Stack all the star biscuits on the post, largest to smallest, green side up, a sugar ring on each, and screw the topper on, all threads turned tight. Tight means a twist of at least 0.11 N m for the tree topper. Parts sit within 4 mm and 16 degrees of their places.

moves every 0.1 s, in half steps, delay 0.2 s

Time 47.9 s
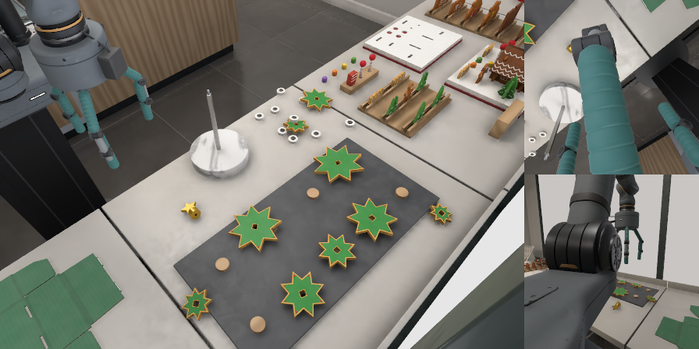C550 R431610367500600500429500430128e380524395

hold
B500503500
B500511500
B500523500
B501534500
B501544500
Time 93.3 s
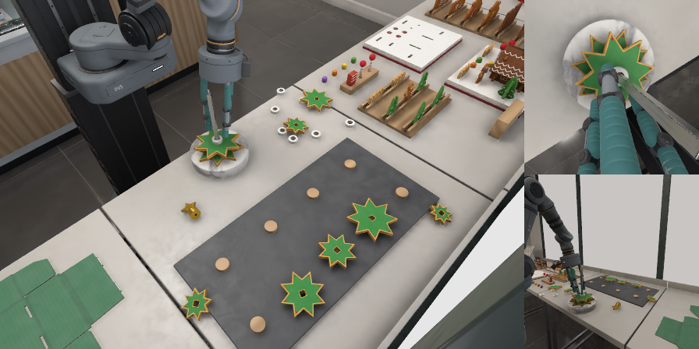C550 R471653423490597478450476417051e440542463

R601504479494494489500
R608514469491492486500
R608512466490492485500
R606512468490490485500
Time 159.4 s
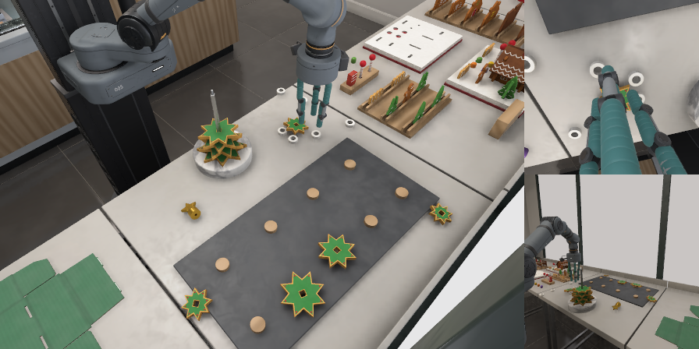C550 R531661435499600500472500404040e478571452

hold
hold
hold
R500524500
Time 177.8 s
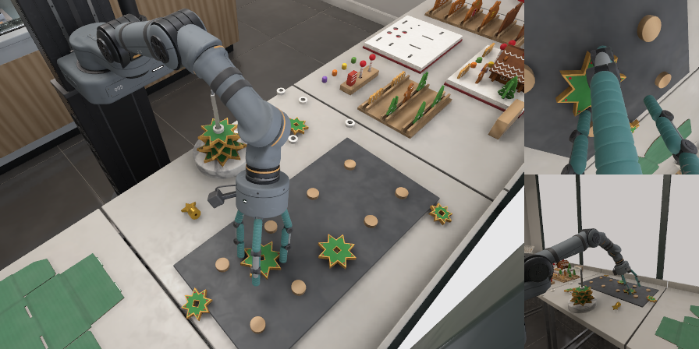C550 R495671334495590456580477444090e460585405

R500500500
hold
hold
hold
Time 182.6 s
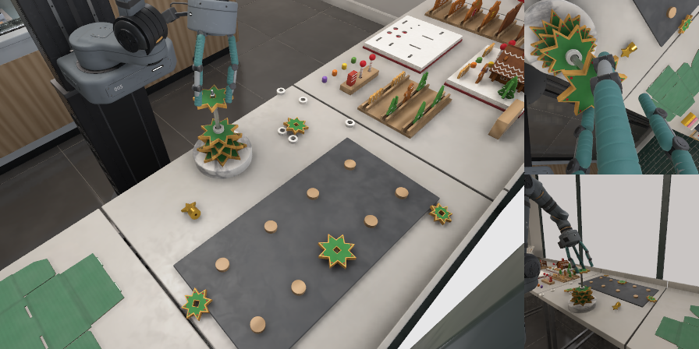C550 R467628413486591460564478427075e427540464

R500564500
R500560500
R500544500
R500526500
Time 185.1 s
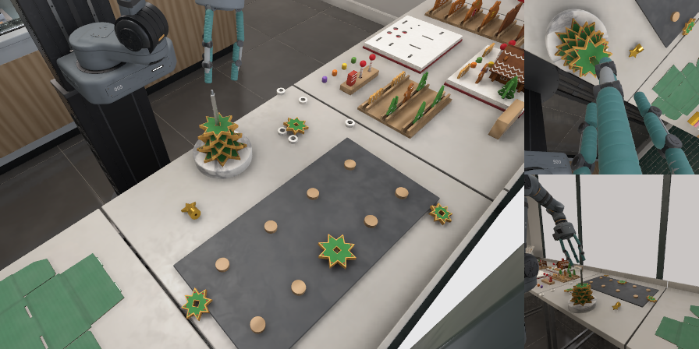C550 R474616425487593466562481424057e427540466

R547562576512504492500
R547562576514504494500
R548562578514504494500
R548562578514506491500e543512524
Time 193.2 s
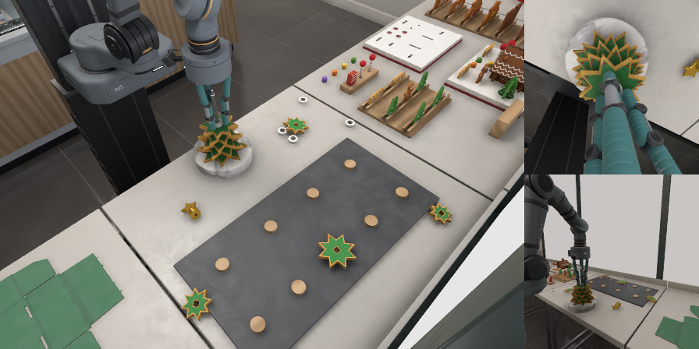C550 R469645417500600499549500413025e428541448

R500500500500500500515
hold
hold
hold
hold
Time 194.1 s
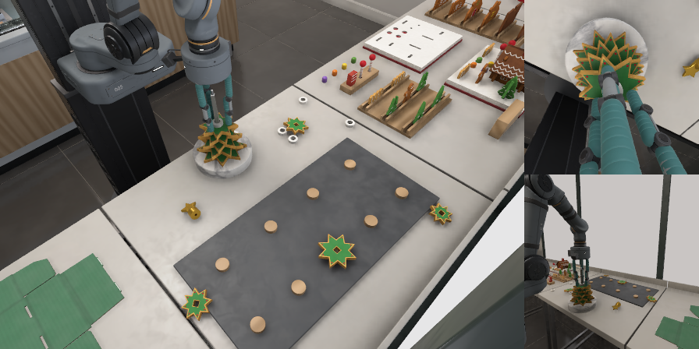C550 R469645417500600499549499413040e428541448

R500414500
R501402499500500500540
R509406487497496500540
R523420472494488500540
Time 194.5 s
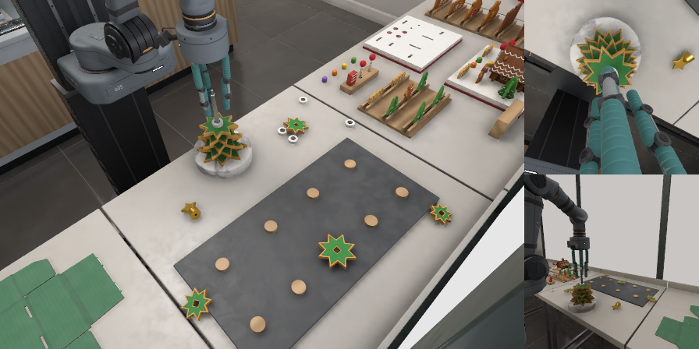C550 R469627417501600499549499413040e423540452

R544454450490480502540
R560488427486472501500
R568506418484468499500
R565514421483466498500
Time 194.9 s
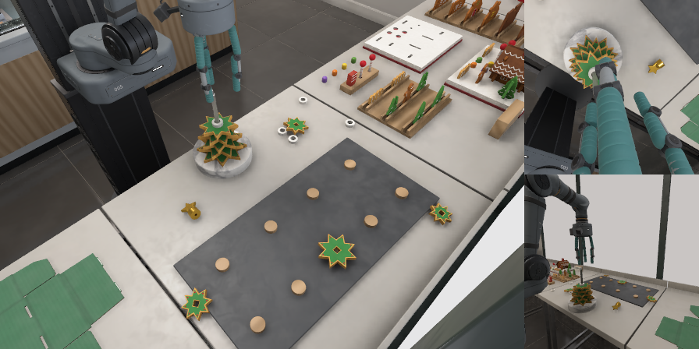C550 R476616409501600493559494419066e425541449

R562522424480466498500
R564530426479466497500
R563542427481468496500
R560550430481468496500
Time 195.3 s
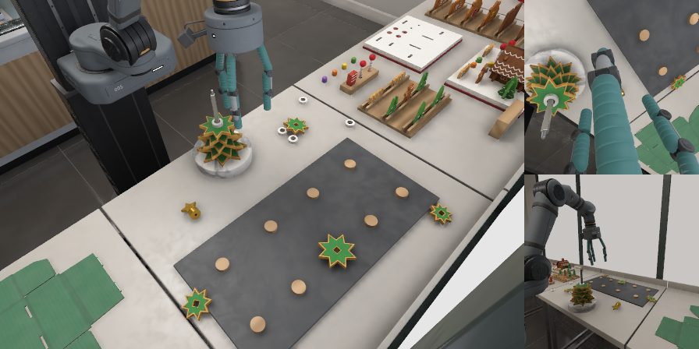C550 R490620392505598481577485438085e437545440

R558552431480466495500
R560554433480466495500
R560554433481466496500
R558556431481466496500
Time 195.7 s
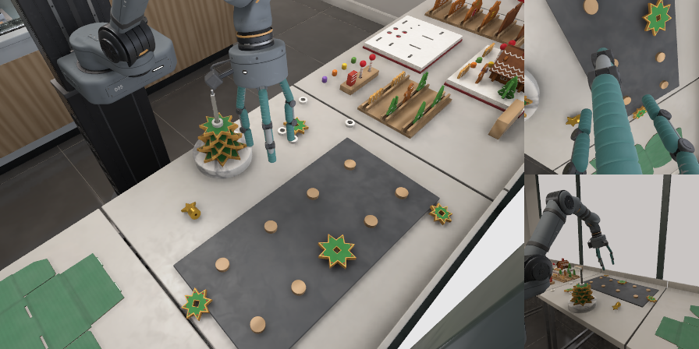C550 R505632376513594469590476465085e447552431

R558556431481466496500
R560554433481466496500
R560554433481468496500
R560554433481466496500
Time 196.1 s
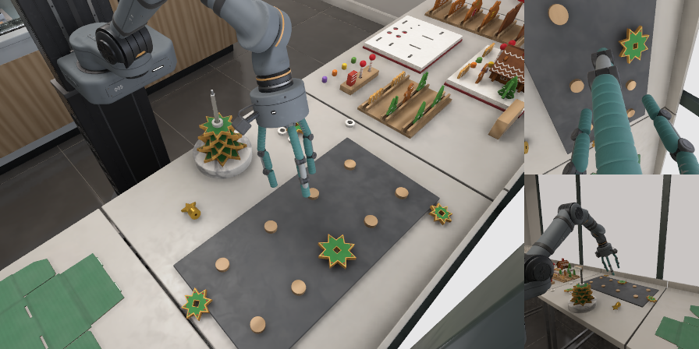C550 R516642363522590463595472489085e453559424

R558554431480466495500
R556552434483468495500
R542540452487476496500
R524524471491486497500
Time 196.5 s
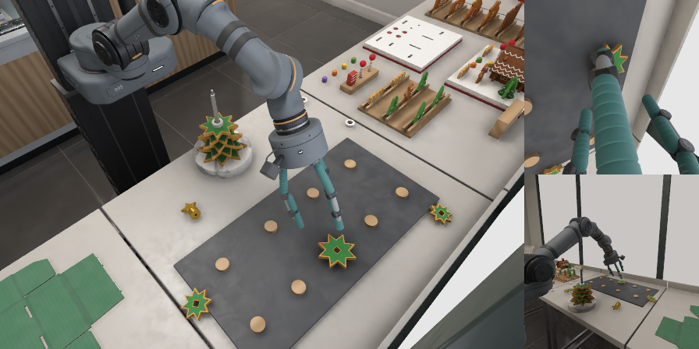C550 R531656347534584458594471519085e460576412

R511508488494494497500
R503502497
hold
hold
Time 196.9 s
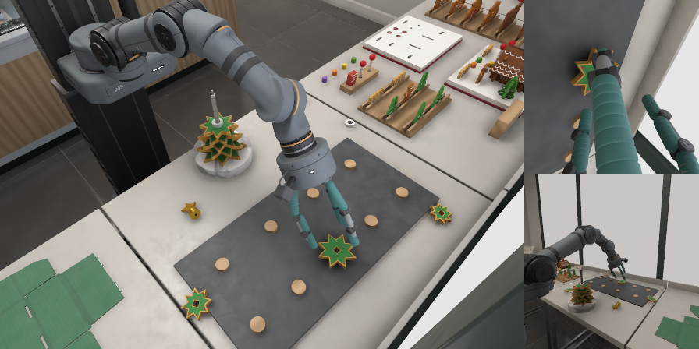C550 R534659343538582457592471527085e461581410

R512518487
R522532477
R522538477
R515530481
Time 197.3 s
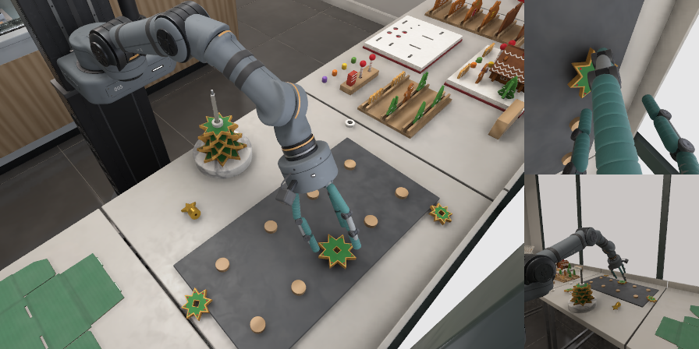C550 R535661342538582457592471526085e462584409

R508518488
R504510493
R501508499
R500506503
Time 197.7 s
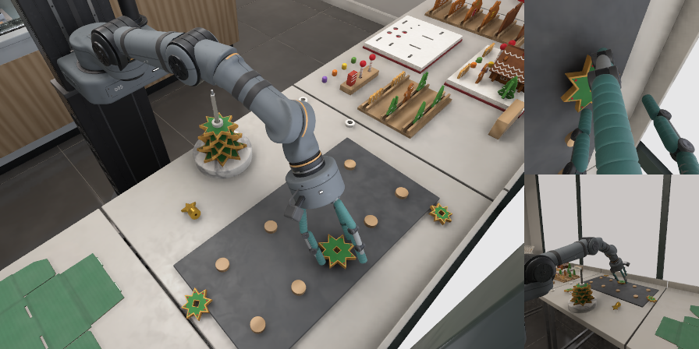C550 R538667338538582457592471526085e465595406

R500502503
hold
hold
R499500499500500500481
hold
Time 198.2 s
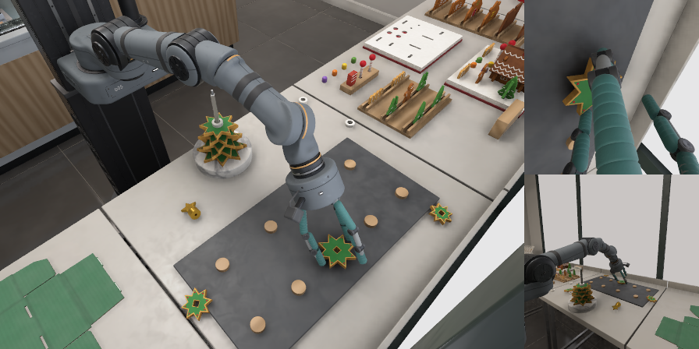C550 R538668338538582457592471527085e465595406

R500500500
hold
hold
hold
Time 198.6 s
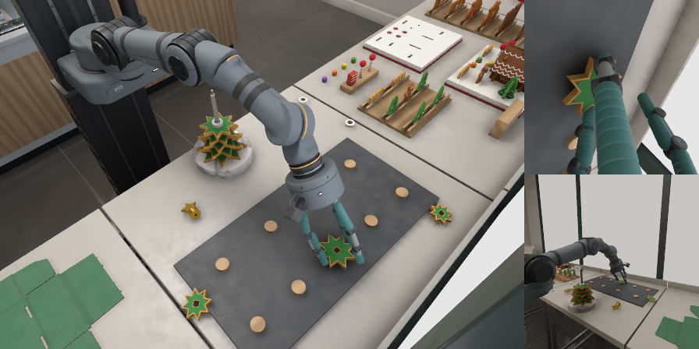C550 R538668338538582457592471527071e465595406

R500498500500500500493
R496486504
R493476507
R493476507
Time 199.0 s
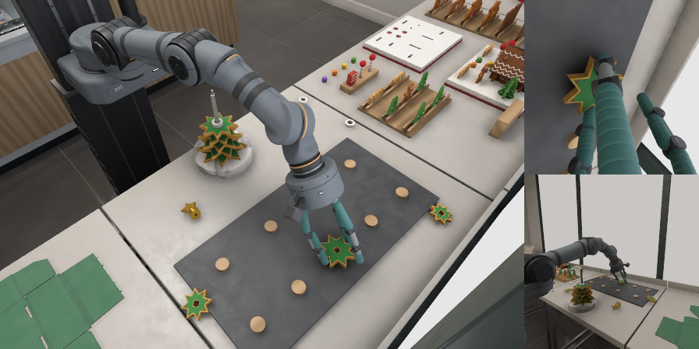C550 R538667338538582457592471527070e465595406

R495484506500500500506
R499494501
hold
hold
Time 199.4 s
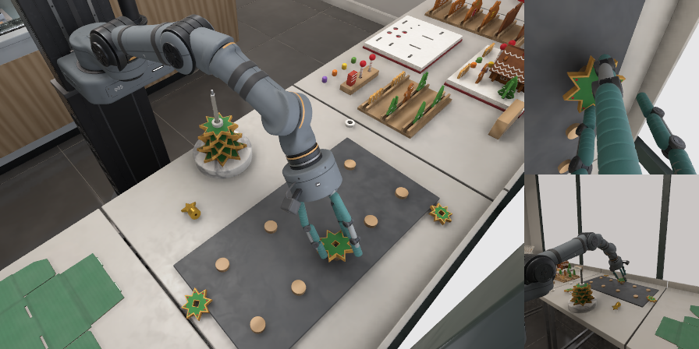C550 R537663340538581456592471527069e463589407

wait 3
R478480523501506501500
R455462548504514501500
R441448566506520503500
R437446570507522504500e480410563
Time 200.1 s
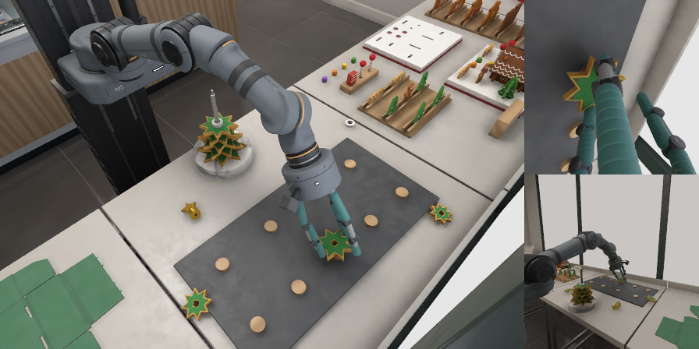C550 R534660343537582456593471524069e461579411

R435448570509524505500e477418566
R435446573509524505500e471430563
R435444570506524505500e465438561
R433446569506524505500e461446559
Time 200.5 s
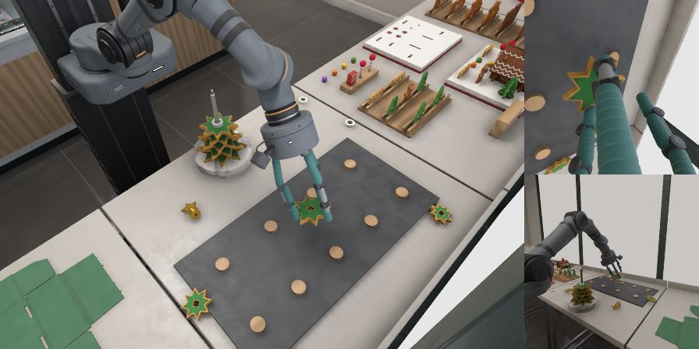C550 R520648358529584454595471507069e454560425

R435448570509524505500e461452559
R436446572509524505500
R435446570507524504500
R435446570507524504500
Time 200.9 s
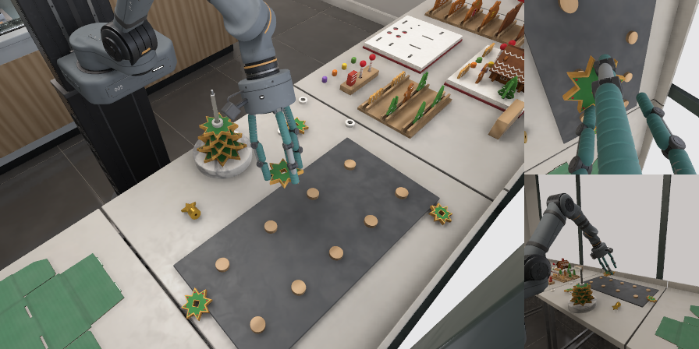C550 R508638371521586454596473491069e447551435

R435446570507524504500
R435446570507524504500
R436446572509524505500
R439448569509522505500
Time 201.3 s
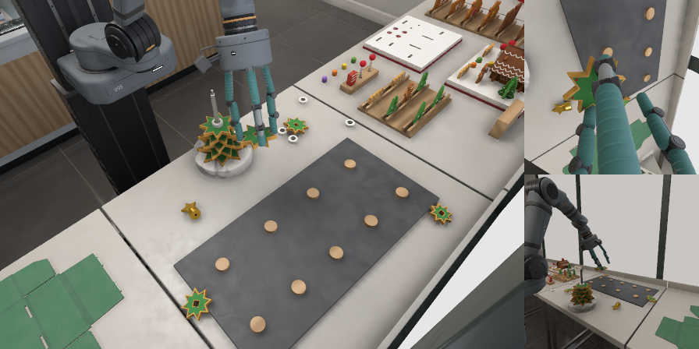C550 R492624389511589456593475472069e433542451

R455460551504518504500
R473476532503512503500
R486490515503506503500
hold
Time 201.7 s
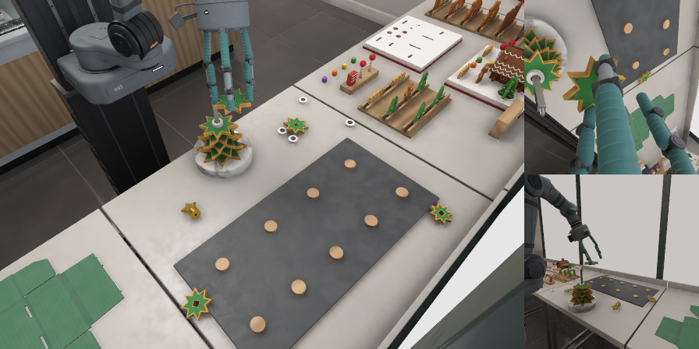C550 R481615401504591458588477459069e426540458

hold
hold
R471502531
R447506557
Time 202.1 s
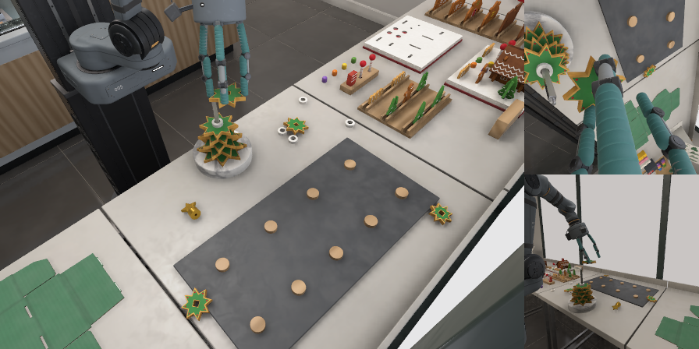C550 R479614403501591459588479456069e425540458

R451508553
R471510531503502503500
R488512513
R495510506
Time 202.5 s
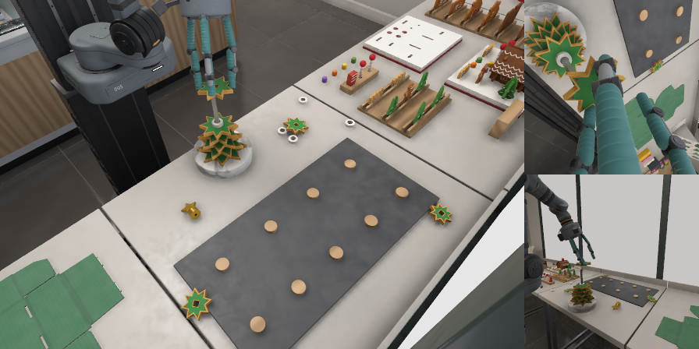C550 R471615411503591458587478457069e416540465

R496512504
R497520503
R500524500
R501522499
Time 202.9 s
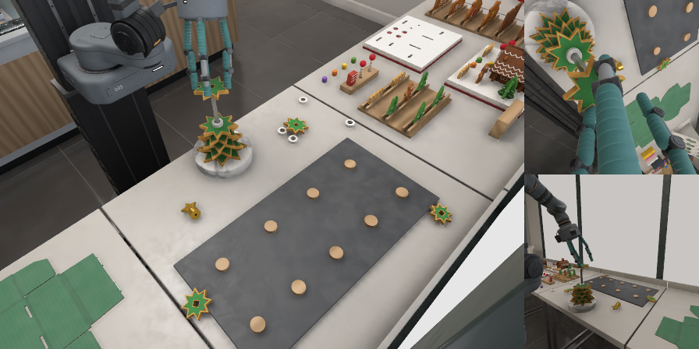C550 R469617413501591460587480456069e415540465

R500512500
hold
hold
R500532500
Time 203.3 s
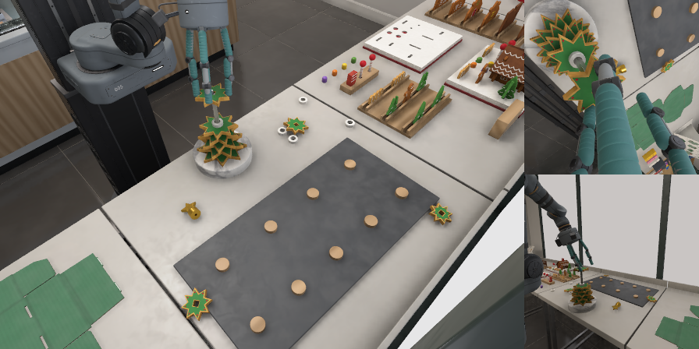C550 R469622413501591460587480456069e416540465

R500564500
R501576499
R500570500
R500550500
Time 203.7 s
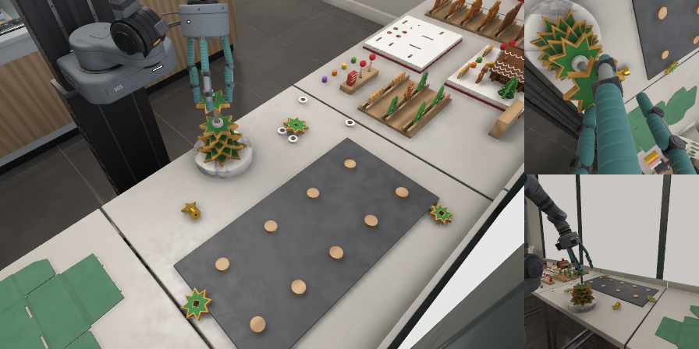C550 R469629413500591460587480456069e418540464

R500528500501498499500
R499512501
hold
hold
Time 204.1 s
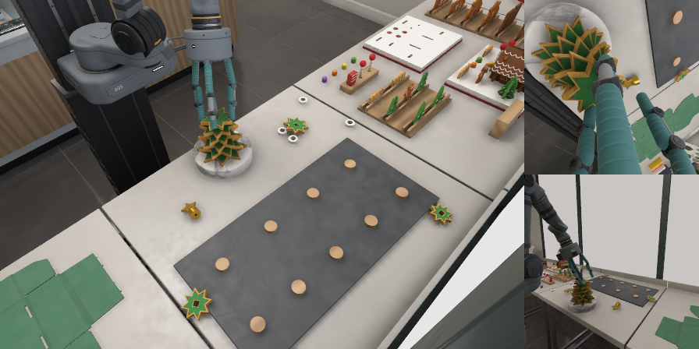C550 R469640413501591460587480456069e423540462

hold
R500498500500500500516
hold
hold
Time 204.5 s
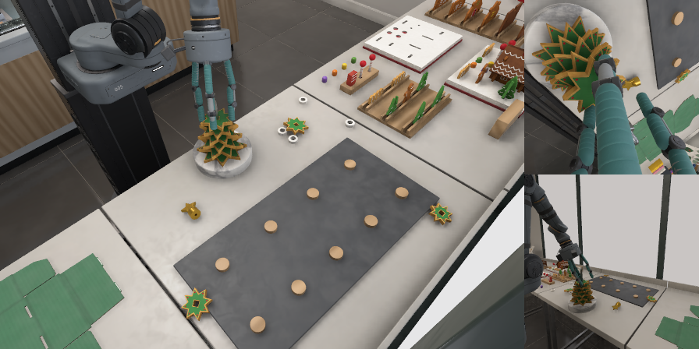C550 R469641413501592460588479456069e423540462

hold
hold
hold
R501478499
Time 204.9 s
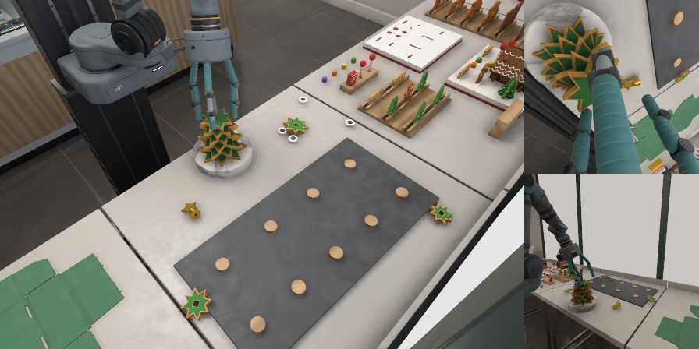C550 R469640413501592460588479456085e423540462

R501440499
R499410499e464500521
R497398500
R515410516503502500460
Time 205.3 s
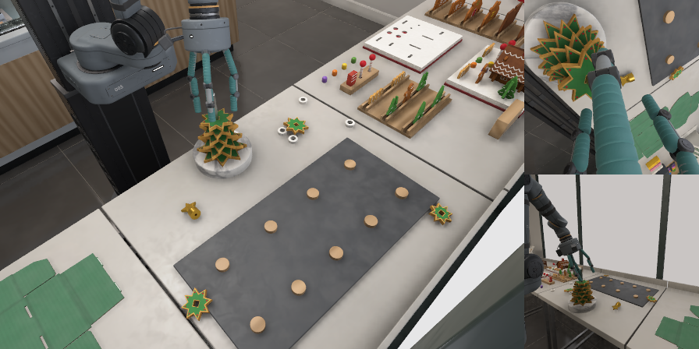C550 R469632413502591460588479456085e419540463

R540442540507506501460
R560482559510508501460
R570520568511510500462
R569546570513510498500
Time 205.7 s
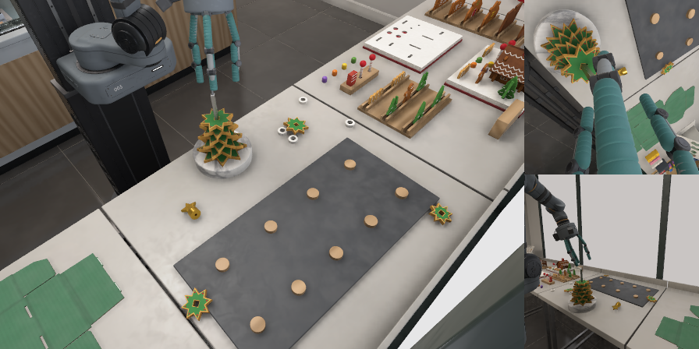C550 R474615419501593463586480453074e417540466

R565560566513508498500
R565564566513508498500
R566564567514508497500
R566564567514508497500
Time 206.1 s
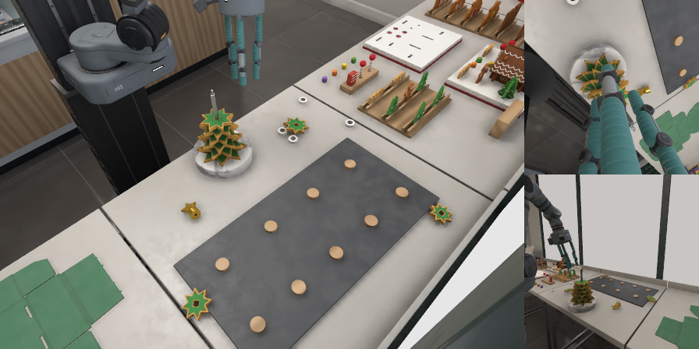C550 R490627436498596473582486445040e436541467

R565564566513508495500
R565564566513508495500
R565564566514510497500
R565564566515510495500
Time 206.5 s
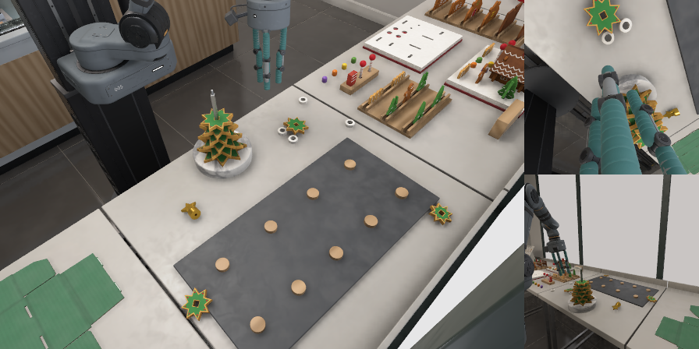C550 R504641450498598483578490438040e451546469

R565564566515508495500
R565564566513508495500
R567564566513508495500
R557554556513508495500
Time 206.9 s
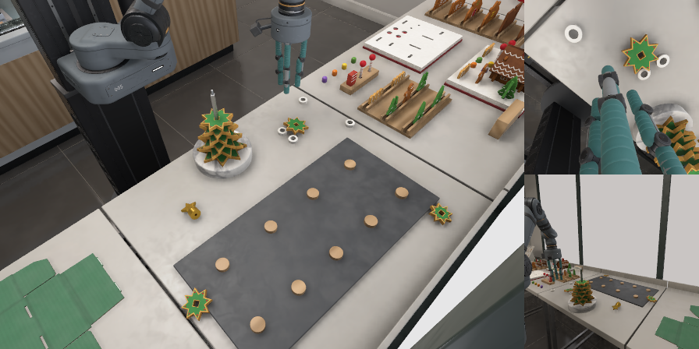C550 R517653463498600492574496433040e463553471

R540538540510506495500
R522522523
R509508508503502497500
R503502503
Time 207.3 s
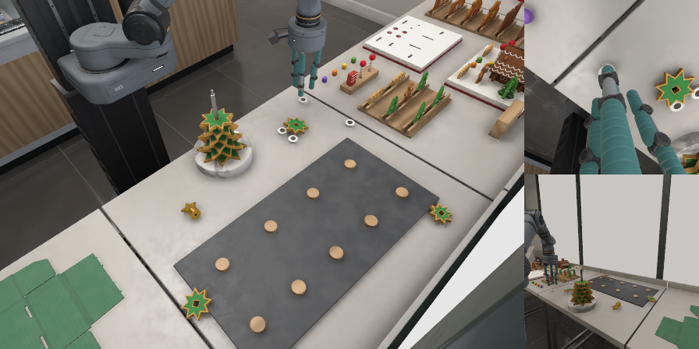C550 R527663474500600499570500429040e474562474

R501500499501500499500
hold
hold
R499524499
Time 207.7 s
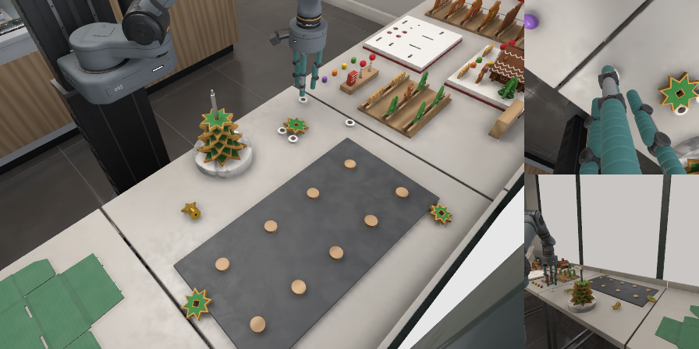C550 R528664474501600500570500428040e475563475

R499546499
R500546500
R501536501
R500522500
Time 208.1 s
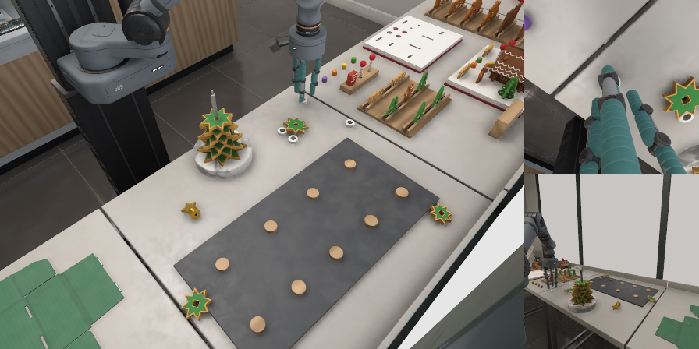C550 R528670474500600500570500428040e477565474

R500514500
R500508500
hold
hold
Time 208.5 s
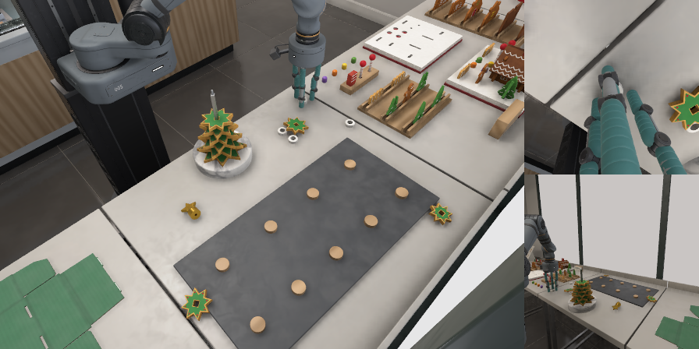C550 R528675474501600500570500428040e479567474

R500500500500500500481
hold
hold
hold
